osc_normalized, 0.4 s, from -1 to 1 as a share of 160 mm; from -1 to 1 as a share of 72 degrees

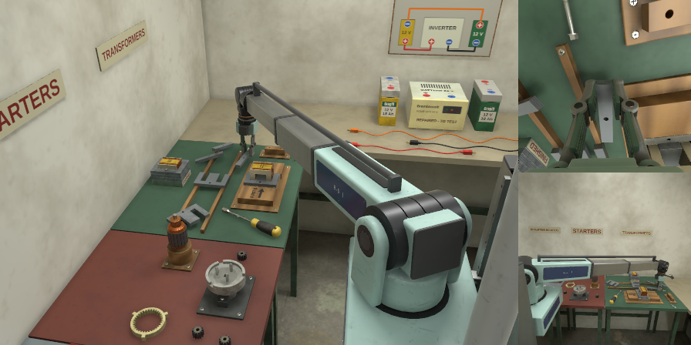R 547 -854 47, 2 0 -100, -99 16 -2, 18. Base. Camera 167 666 890, 19 -84 -51, -98 -20 -3

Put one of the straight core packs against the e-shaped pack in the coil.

[-0.393, 0.231, 0.201, -0.038, -0.037, -0.466, 1.00, 0.000, 0.000, 0.000]
